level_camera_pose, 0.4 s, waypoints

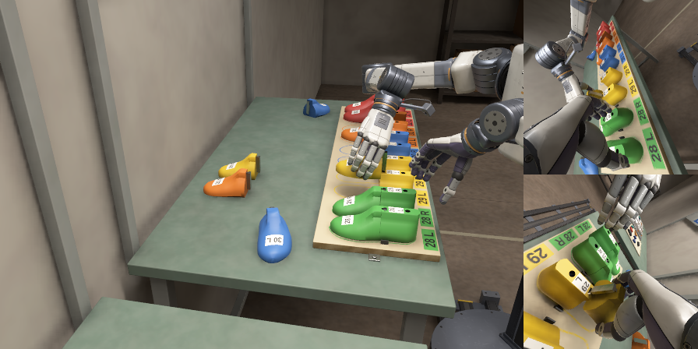R 249 507 1038, -34 93 9, -23 1 -97, 66, tips 15 8 125, 21 89 125, 4 88 125, -12 82 122, -27 84 109. L 358 471 861, -37 93 -2, 8 2 -100, 83, tips 15 2 124, 21 -96 126, 4 -95 126, -12 -96 122, -27 -96 106. Base. Camera 585, -1 45 89, 100 2 0
R562627510466593509477501403066t500500500i500500500m500500500r500500500l500500500 L590618465463593498508502400083t500500500i500500500m500500500r500500500l500500500 B500500500

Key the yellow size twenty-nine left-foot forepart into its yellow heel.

R562629510466593510477502403052t503542490i499474497m501485498l500501500 Li501499500
